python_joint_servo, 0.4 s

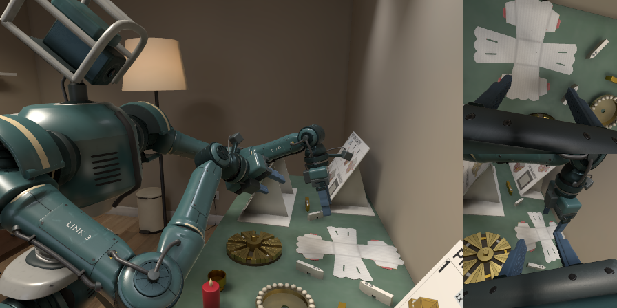R joints 60 8 -67 111 -153 66 -5, 447 167 1041, 55 70 -46, 76 -19 62, 48. L joints 58 34 -37 78 -126 99 19, 595 278 948, 25 -9 -96, -8 -99 7, 92. Torso joints 387. Base. Camera 526 -577 1291, -24 95 -22, 97 24 -1
right.servo_j([1.045, 0.132, -1.171, 1.937, -2.665, 1.147, -0.081])
right.gripper.move(0.048)
left.servo_j([1.017, 0.600, -0.641, 1.369, -2.207, 1.725, 0.339])
left.gripper.move(0.092)
torso.move(0.387)
base.move(0.000, 0.000, 0.000)

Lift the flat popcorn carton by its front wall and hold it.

right.servo_j([1.014, 0.022, -1.314, 1.670, -2.733, 1.005, -0.186])
left.servo_j([1.115, 0.461, -0.762, 0.917, -2.263, 1.702, 0.219])
